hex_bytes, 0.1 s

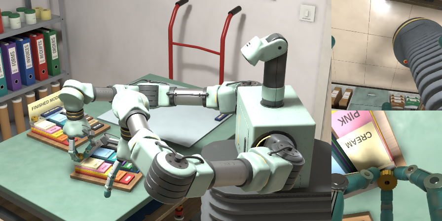R -316 916 1574, 0 100 0, -98 0 -21, 24, tips 0 -19 146, 18 9 146, -18 10 146. L -96 791 1200, 0 100 0, -3 0 100, 142, tips 0 82 147, 71 -41 147, -71 -41 147. Base. Camera 1840, -1 43 90, 100 1 0

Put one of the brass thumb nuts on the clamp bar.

800800800800800800CF28007EC80281380B8017F080F7FF800800800800800800000800800800800800800800800800800800800
